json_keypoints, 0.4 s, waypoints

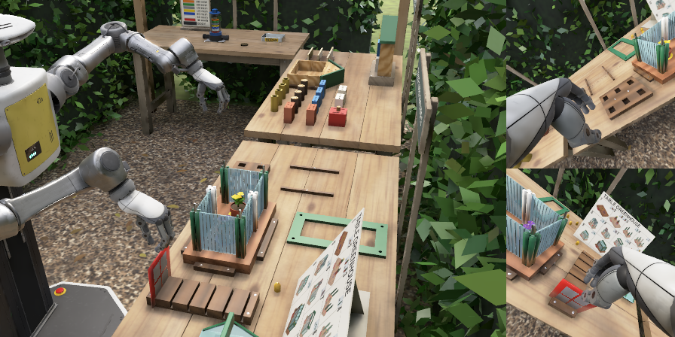R 579 -285 176, -1 0 -100, 99 -11 -1, 15, tips 16 35 134, 25 66 135, 6 66 135, -12 67 132. L 560 439 241, 1 -1 -100, -100 9 -1, 42, tips 14 -22 134, 25 -80 135, 6 -80 135, -11 -80 132. Base. Camera 976 -1226 926, -14 87 -48, 99 15 -1
{"right": {"points": [579.3, -284.7, 295.7, 561.4, -282.6, 175.8, 596.0, -286.5, 175.6], "thumb": [16.0, 35.0, 134.5], "index": [25.0, 66.2, 135.4], "middle": [6.5, 65.9, 134.9], "ring": [-11.7, 66.8, 131.6]}, "left": {"points": [559.1, 439.9, 360.7, 529.0, 441.9, 240.5, 590.7, 436.2, 240.9], "thumb": [13.8, -21.5, 133.9], "index": [24.5, -79.8, 135.2], "middle": [6.1, -79.6, 135.5], "ring": [-11.1, -80.1, 131.8]}, "base": [0.0, 0.0, 0.000]}

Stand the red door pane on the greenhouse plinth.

{"right": {"points": [579.8, -290.9, 291.1, 561.9, -289.2, 171.2, 596.5, -293.2, 171.0], "thumb": [16.4, 35.4, 134.5], "index": [25.0, 66.3, 135.4], "middle": [6.4, 65.8, 134.9], "ring": [-11.7, 66.2, 131.5]}, "left": {"points": [559.5, 440.5, 360.1, 529.3, 442.4, 239.9, 591.1, 436.7, 240.3], "thumb": [13.7, -21.6, 133.8], "index": [24.5, -79.9, 135.2], "middle": [6.1, -79.5, 135.5]}, "base": [-0.1, 0.0, 0.000]}
